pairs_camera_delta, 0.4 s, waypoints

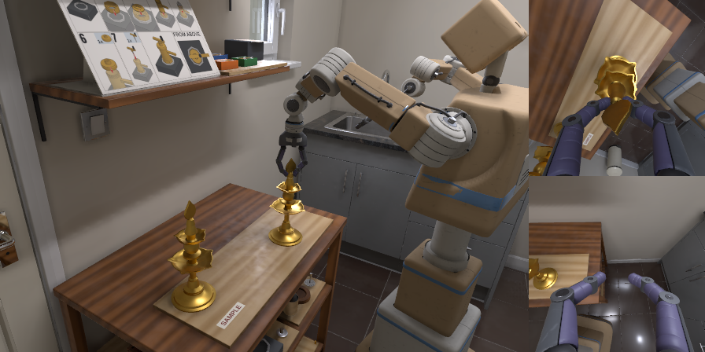R 387 -205 1434, -61 46 64, 57 -31 76, 33, tips 0 -25 146, 0 24 146. L 89 -12 1227, -4 92 40, 100 2 5, 13, tips 0 15 146, 0 -15 146. Base. Camera 1550, 4 -91 -40

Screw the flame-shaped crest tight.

R: position x=+0 y=+0 z=-1 grip=+1 thumb thumb_x=+0 thumb_y=+0 thumb_z=-1 index index_x=+0 index_y=+0 index_z=+0 | L: position x=+0 y=+0 z=+0 rotation rx=+0.8 ry=-15.8 rz=-7.0 grip=+4 thumb thumb_x=+0 thumb_y=+3 thumb_z=+0 index index_x=+0 index_y=-3 index_z=+0 | base forward=+0 left=+0 turn_left=+0.0
